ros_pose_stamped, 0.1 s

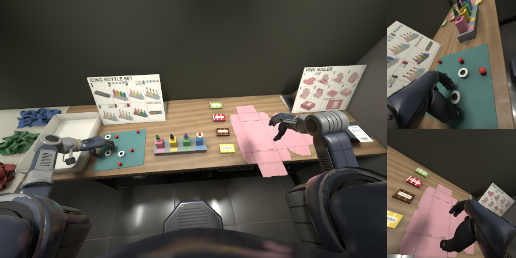R 410 -401 217, 0 0 -100, 97 -26 0, 68, tips 15 5 125, 24 88 125, 6 89 125, -10 41 66, -21 39 60. L 452 464 37, -2 0 -100, -63 77 1, 53, tips 15 -13 124, 24 -81 125, 6 -81 125, -10 -40 66, -21 -39 60. Base. Camera 105 -5 710, 57 -4 -82, -7 -100 0
right_pose: {position: {x: 0.4099, y: -0.4009, z: 0.2172}, orientation: {x: 0.793, y: 0.609, z: 0.000, w: 0.001}}
right_gripper: {position: 0.0681}
right_thumb: {thumb_x: 0.0147, thumb_y: 0.0053, thumb_z: 0.1246}
right_index: {index_x: 0.0237, index_y: 0.0881, index_z: 0.1250}
right_middle: {middle_x: 0.0062, middle_y: 0.0887, middle_z: 0.1251}
right_ring: {ring_x: -0.0104, ring_y: 0.0406, ring_z: 0.0658}
right_little: {little_x: -0.0212, little_y: 0.0387, little_z: 0.0600}
left_pose: {position: {x: 0.4515, y: 0.4639, z: 0.0369}, orientation: {x: 0.336, y: -0.942, z: -0.002, w: 0.008}}
left_gripper: {position: 0.0529}
left_thumb: {thumb_x: 0.0147, thumb_y: -0.0128, thumb_z: 0.1241}
left_index: {index_x: 0.0239, index_y: -0.0806, index_z: 0.1252}
left_middle: {middle_x: 0.0064, middle_y: -0.0808, middle_z: 0.1254}
left_ring: {ring_x: -0.0103, ring_y: -0.0401, ring_z: 0.0658}
left_little: {little_x: -0.0213, little_y: -0.0389, little_z: 0.0596}
base: {forward: 0.0000, left: 0.0000, turn_left: 0.000}

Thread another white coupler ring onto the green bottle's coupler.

right_gripper: {position: 0.0679}
right_thumb: {thumb_x: 0.0148, thumb_y: 0.0057, thumb_z: 0.1245}
right_index: {index_x: 0.0238, index_y: 0.0886, index_z: 0.1250}
right_middle: {middle_x: 0.0063, middle_y: 0.0886, middle_z: 0.1251}
right_ring: {ring_x: -0.0104, ring_y: 0.0406, ring_z: 0.0659}
right_little: {little_x: -0.0209, little_y: 0.0387, little_z: 0.0601}
left_pose: {position: {x: 0.4520, y: 0.4636, z: 0.0332}, orientation: {x: 0.336, y: -0.942, z: -0.002, w: 0.007}}
left_gripper: {position: 0.0504}
left_thumb: {thumb_x: 0.0148, thumb_y: -0.0158, thumb_z: 0.1241}
left_index: {index_x: 0.0239, index_y: -0.0776, index_z: 0.1252}
left_middle: {middle_x: 0.0065, middle_y: -0.0778, middle_z: 0.1254}
left_little: {little_x: -0.0210, little_y: -0.0389, little_z: 0.0598}
base: {forward: 0.0000, left: 0.0002, turn_left: 0.000}
